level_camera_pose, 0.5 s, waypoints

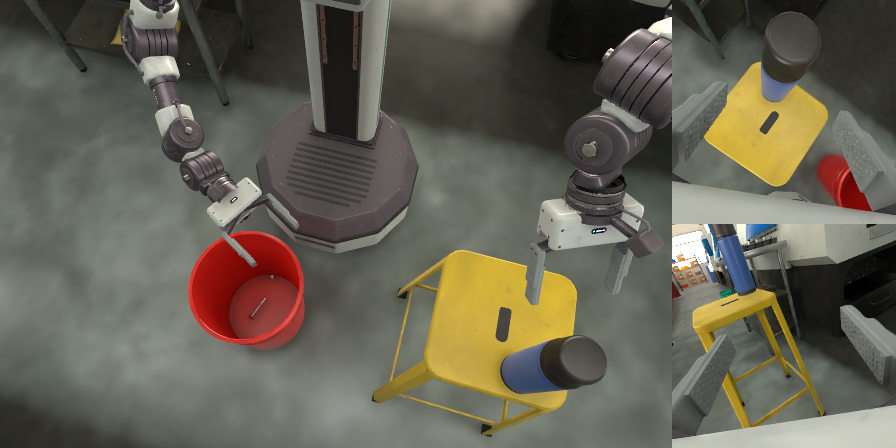R -148 896 320, 70 1 -71, -71 0 -70, 104. L 320 656 161, 8 81 -58, -99 0 -13, 104. Camera 1604, -2 93 37, 100 2 0
R463724330570501429429500430104 L580664290508581442401500487104

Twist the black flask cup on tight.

L580664292508582443401500487104
